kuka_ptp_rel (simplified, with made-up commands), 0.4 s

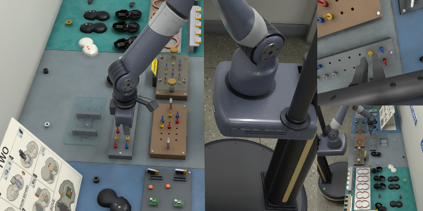R joints -26 43 95 0 42 27, 445 189 877, 0 0 -100, 2 100 0, 12. Torso joints 528. Base. Camera 313 1020 1902, 3 -67 -74, -100 -5 0

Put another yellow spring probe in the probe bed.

PTP_REL {A1 0.01, A2 0.85, A3 -0.10, A4 0.00, A5 -0.75, A6 -0.01}
